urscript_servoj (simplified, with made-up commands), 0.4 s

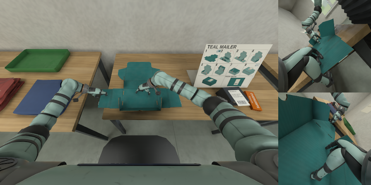R joints 50 30 -54 80 92 -65 -20, 481 -25 11, 0 1 -100, 15 99 1, 58, tips 14 -9 102, 13 87 104, 6 36 62. L joints 24 41 -14 75 123 -91 -57, 455 266 4, 3 -26 -96, -11 96 -27, 30, tips 13 -10 91, 13 -69 92, 5 -37 63. Torso joints 262. Base. Head 0 52. Camera 118 1 595, 54 0 -84, 0 -100 0
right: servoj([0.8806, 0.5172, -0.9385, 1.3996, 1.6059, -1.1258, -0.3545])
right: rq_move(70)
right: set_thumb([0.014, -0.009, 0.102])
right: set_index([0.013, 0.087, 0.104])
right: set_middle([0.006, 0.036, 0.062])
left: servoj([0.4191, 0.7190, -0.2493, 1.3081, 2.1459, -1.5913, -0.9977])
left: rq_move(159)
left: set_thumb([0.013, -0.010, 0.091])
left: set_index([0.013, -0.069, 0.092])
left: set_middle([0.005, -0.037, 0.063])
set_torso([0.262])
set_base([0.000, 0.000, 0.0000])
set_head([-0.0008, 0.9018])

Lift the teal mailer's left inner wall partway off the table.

right: servoj([0.8773, 0.5073, -0.9489, 1.3767, 1.5924, -1.1248, -0.3561])
right: rq_move(119)
right: set_thumb([0.016, -0.006, 0.102])
right: set_index([0.014, 0.074, 0.107])
right: set_middle([0.006, 0.036, 0.063])
left: servoj([0.4115, 0.6354, -0.2020, 1.2113, 2.2787, -1.6194, -1.1129])
left: set_index([0.013, -0.068, 0.091])
